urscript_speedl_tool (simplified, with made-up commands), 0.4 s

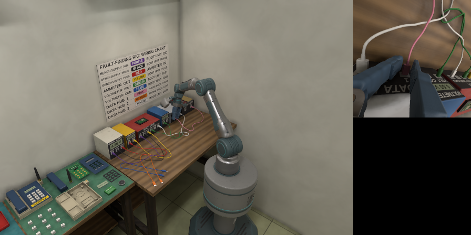R -36 1032 1735, -20 95 -24, -62 -31 -72, 23. Base. Camera 1087, -1 51 86, 100 1 0

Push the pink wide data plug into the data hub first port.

speedl(in_tool([0.002, -0.003, 0.007, 0.14, 0.00, 0.00]), a=5)
rq_move(189)
set_base([0.000, 0.000, 0.000])
